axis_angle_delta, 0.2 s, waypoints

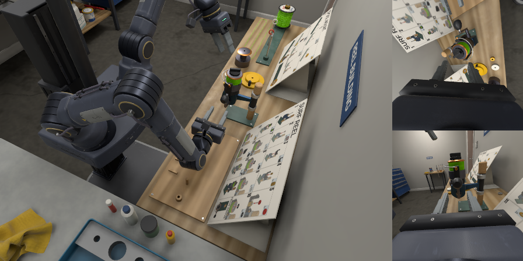R 460 104 126, 2 100 0, 100 -2 -1, 45. L 417 247 298, 50 -1 -87, -76 48 -44, 50. Base. Camera 624 -494 802, -24 57 -79, 91 41 2

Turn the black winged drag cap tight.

done
